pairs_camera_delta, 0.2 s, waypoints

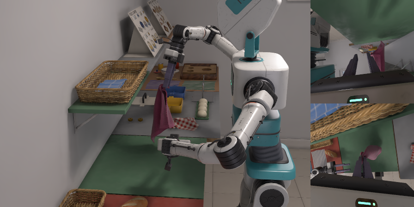R 52 -85 1891, -26 96 10, 43 2 90, 6. L 103 176 1756, 19 5 98, -98 -4 19, 36. Base. Camera 892, -2 -95 -33

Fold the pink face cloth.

R: position x=+0 y=+0 z=+0 rotation rx=+0.0 ry=+0.1 rz=+0.0 grip=-1 | L: position x=+0 y=+0 z=+0 | base forward=+0 left=+0 turn_left=+0.0
